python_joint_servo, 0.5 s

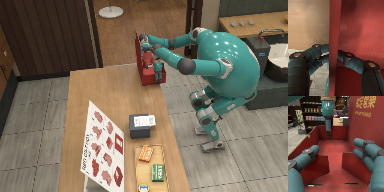R joints 61 52 2 103 126 -70 31, 522 -119 87, 1 100 -7, 100 0 9, 67, tips 0 -42 146, 12 42 147, -12 43 146. L joints 151 62 -100 108 -66 80 -15, 489 95 31, 1 2 -100, 4 -100 -2, 4, tips 0 7 139, 12 -14 143, -12 -14 143. Torso joints 235. Base. Camera 741 1617 1218, -8 -75 -65, -99 14 -4
right.servo_j([1.060, 0.912, 0.031, 1.793, 2.205, -1.218, 0.539])
right.gripper.move(0.067)
right.move_thumb(0.000, -0.042, 0.146)
right.move_index(0.012, 0.042, 0.147)
right.move_middle(-0.012, 0.043, 0.146)
left.servo_j([2.634, 1.076, -1.738, 1.888, -1.160, 1.397, -0.269])
left.gripper.move(0.004)
left.move_thumb(0.000, 0.007, 0.139)
left.move_index(0.012, -0.014, 0.143)
left.move_middle(-0.012, -0.014, 0.143)
torso.move(0.235)
base.move(0.000, 0.000, 0.000)

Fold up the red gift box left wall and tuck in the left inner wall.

right.servo_j([1.053, 0.907, 0.018, 1.784, 2.199, -1.227, 0.542])
right.move_middle(-0.012, 0.041, 0.146)
left.servo_j([2.611, 1.139, -1.720, 1.908, -1.150, 1.357, -0.307])
left.gripper.move(0.000)
left.move_thumb(0.000, -0.014, 0.129)
left.move_index(0.012, 0.007, 0.135)
left.move_middle(-0.012, 0.008, 0.135)
